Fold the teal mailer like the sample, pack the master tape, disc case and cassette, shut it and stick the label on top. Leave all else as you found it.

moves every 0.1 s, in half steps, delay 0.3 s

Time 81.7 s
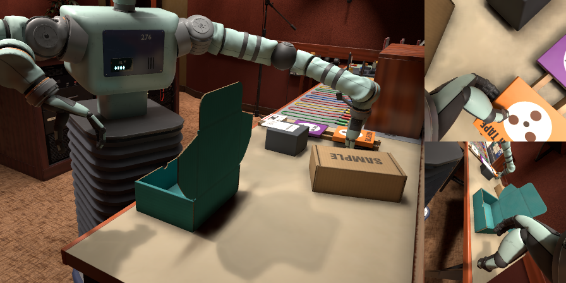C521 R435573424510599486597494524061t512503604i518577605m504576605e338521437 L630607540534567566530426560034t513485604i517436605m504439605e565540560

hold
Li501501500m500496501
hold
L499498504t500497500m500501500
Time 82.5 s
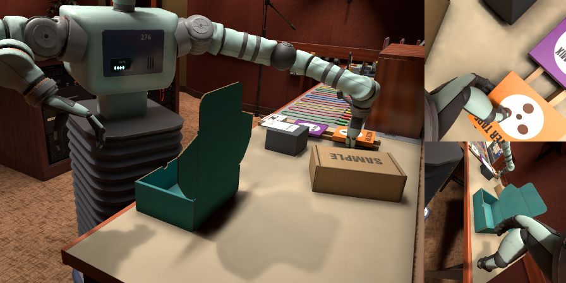C521 R435573424510599486597494524061t512503604i518577605m504576605e338521437 L632607544534567566530426560032t513483605i518436605m503440605e565540560

L498474503504500498500t500496500m500499500
L499474504t500496500
L499472504501500498500t500496500
L499474504503500500500t500496500
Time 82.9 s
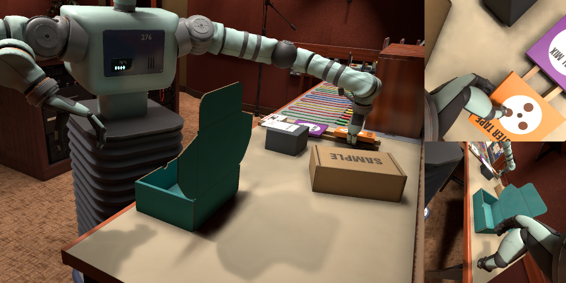C521 R435573424510599486597494524061t512503604i518577605m504576605e338521437 L632603544534566567530425559026t513478605i517436605m504442606e565539561

L501476506503500500500t500496500
L502478507t500496500
L501480508t500496500
L499484507t499496500
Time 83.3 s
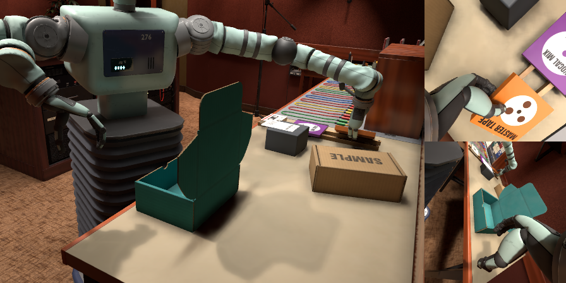C521 R435573424510599486597494524061t512503604i518577605m504576605e338521437 L633598545535564568530423557021t513473605i517436605m503441606e566536562

L499486507t499496500
L501486508t500496500
L501482508t500495500
L501476508t501495498i500504500m500504499
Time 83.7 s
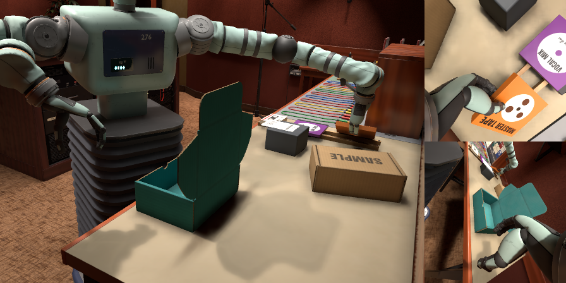C521 R435573424510599486597494524061t512503604i518577605m504576605e338521437 L633595547535564568530423557017t513468605i517436605m503440606e566534563

L501466508t501489495i500509499m500507498
L501456508t502484492i500512497m501510497
L501448506
L499442504t501484493i500510498m501509497
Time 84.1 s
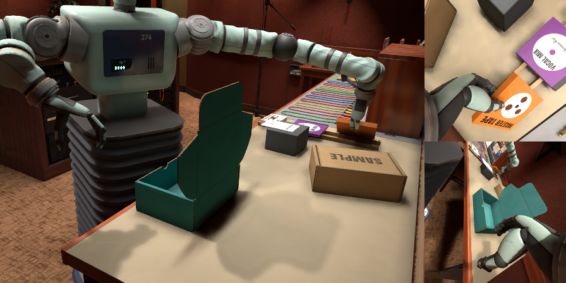C521 R435573424510599486597494524061t512503604i518577605m504576605e338521437 L634590548535564568530423557013t513465604i517439605m503440606e566532565

L496444502i500509498m500509497
L497452500
L497470500
hold
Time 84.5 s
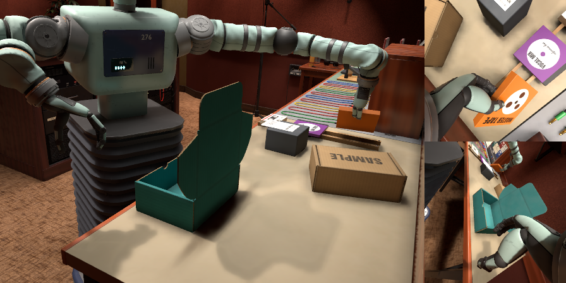C521 R435573424510599486597494524061t512503604i518577605m504576605e338521437 L635581549535564568530423557011t514465604i518441605m504441605e566528566

hold
hold
R495498486500490500500 L485480496
R492498468500478500500 L471464488
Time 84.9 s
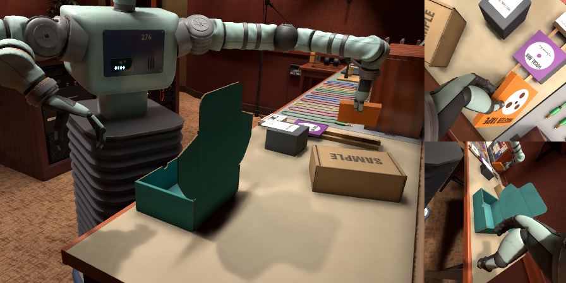C521 R435573424510599486597494524061t512503604i518577605m504576605e338521437 L635576549535564568530423557011t514465604i518441605m503442605e566525566

R488498450500466500500 L444462474
R488500437498458499500 L417468461500502500500e490456543
R488500440498460499500 L395476452500504500500e488460539
R489498451500466500500 L384484448500504500500e488468529
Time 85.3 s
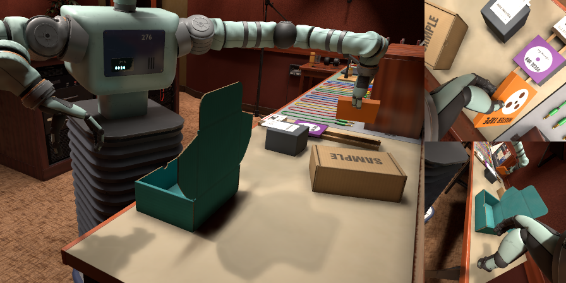C521 R434573419511599487593494535061t512503604i518577605m504576605e339524436 L631572547535564568529423557011t514465604i518441605m503442605e566523569

R493496467499476502500 L382488447500504503500
R496498479497486500500 L382490447t499483492
R497496490497494500500 L380488446499502502500
L379490444499504502500
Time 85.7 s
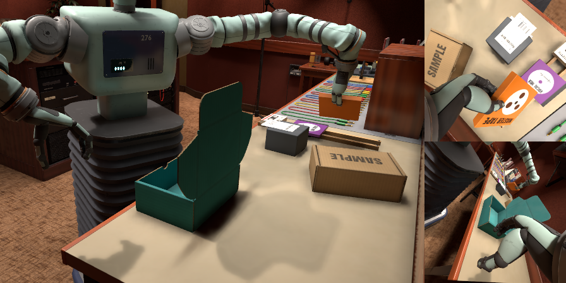C521 R433574406515599492579493561061t512503604i518577605m504576605e346535429 L605568534538563567531423555011t514466604i518441605m503442605e562513579

R498498503500500500500 L380490446500504503500
L382488444500504503500
L380488443500504503500
L380490443500504503500
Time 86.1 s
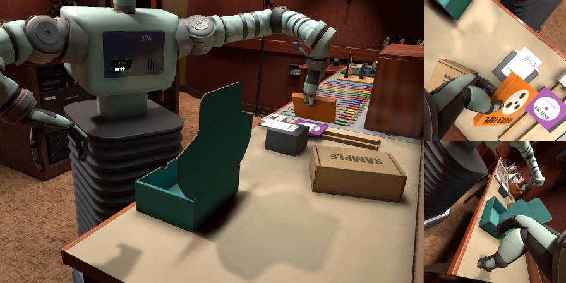C521 R432573405515598491577494564061t512503604i518577605m504576605e347535429 L579566522540564566533423554011t513465604i518441605m503442605e563512576

L382490444
L382488444499504502500
L380488446
L382488444502504501500
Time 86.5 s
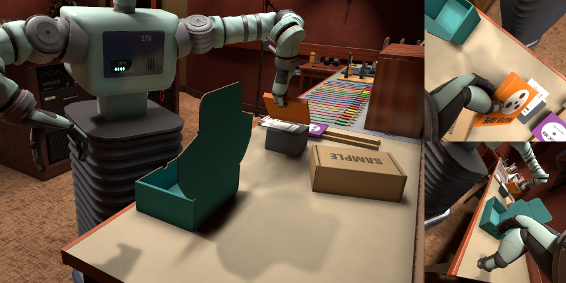C521 R432574405515598491577494564061t512503604i518577605m504576605e347535429 L554564509542564565535423553011t513465604i518441605m503442605e566514562

L385490436502504501500
L390492430e466500370
L401494416499502502500e455504375
L412496404e441506376
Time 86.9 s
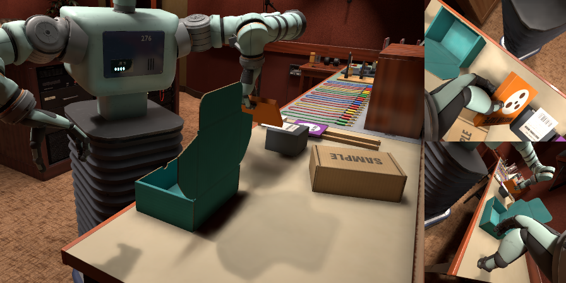C521 R432574405515598491577494564061t512503604i518577605m504576605e347535429 L529562496544564563537423552011t513465604i518441605m503442605e564513537

L421500399e434510386
L428498394e425510397
L432498392
L433500393
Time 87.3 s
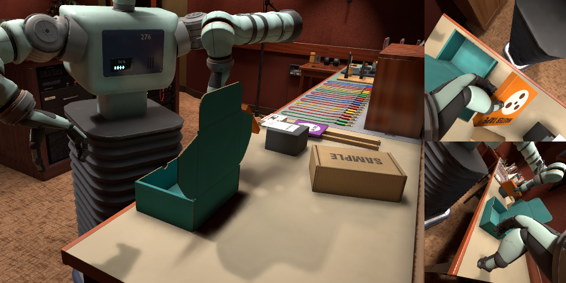C521 R432574405515598491577494564061t512503604i518577605m504576605e347535429 L510562476544564563538423551011t513465604i518441605m503442605e552514510

L434500396
L439500402
L452500425e412520450
L466500449
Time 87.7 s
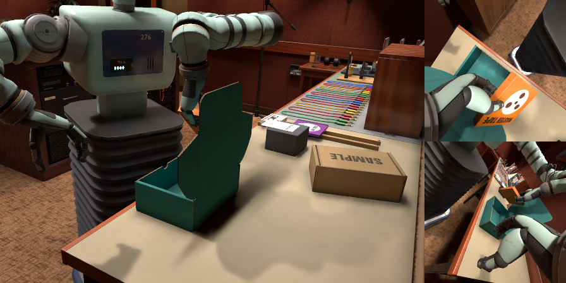C521 R432574405515598491577494564061t512503604i518577605m504576605e347535429 L495562451544563564538423551011t513465604i518441605m503442605e532515491

L482498474
hold
hold
hold
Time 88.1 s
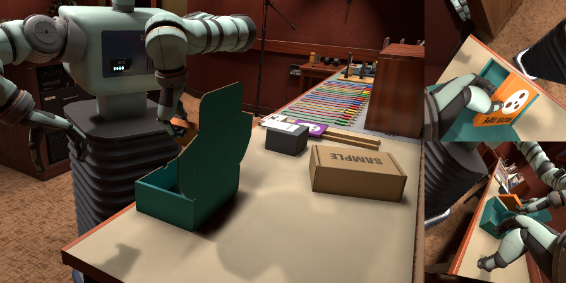C521 R432574405515598491577494564061t512503604i518577605m504576605e347535429 L487563438544564563538423551011t513465604i518441605m503442605e518517483

hold
hold
hold
L502498504
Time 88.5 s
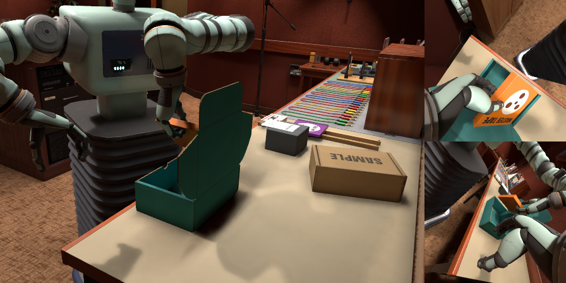C521 R432574405515598491577494564061t512503604i518577605m504576605e347535429 L487563439544564563538423552011t513465604i518441605m503442605e518517483

hold
hold
hold
L509520505500498497500
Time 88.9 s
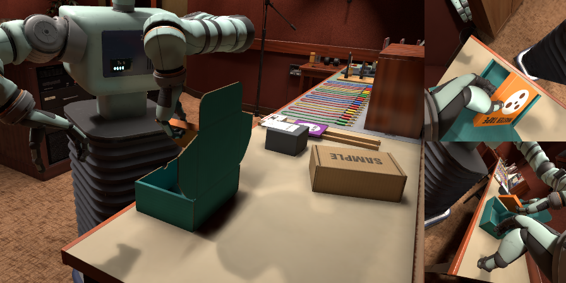C521 R432574405515598491577494564061t512503604i518577605m504576605e347535429 L488563438544564563538423552011t513465604i518441605m503442605e518517483

L519546505496498495500
L516568505498498496500
L511580506
L507576508
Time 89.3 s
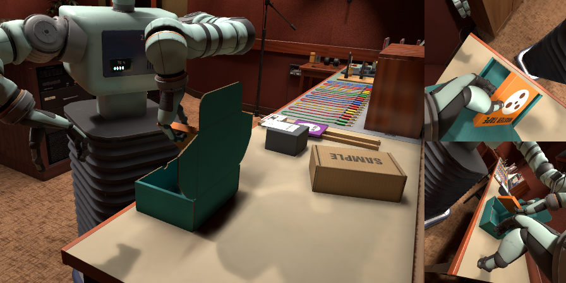C521 R432574405515598491577494564061t512503604i518577605m504576605e347535429 L489568439545564563536423553011t513465604i518441605m503442605e520521484

L504562511
L504540511
L504520511
L502506507
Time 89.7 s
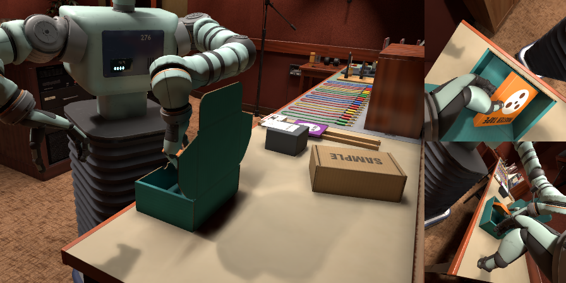C521 R432574405515598491577494564061t512503604i518577605m504576605e347535429 L491585440545563563535423553011t513465604i518441605m503442605e520532485

hold
L500496503
hold
hold
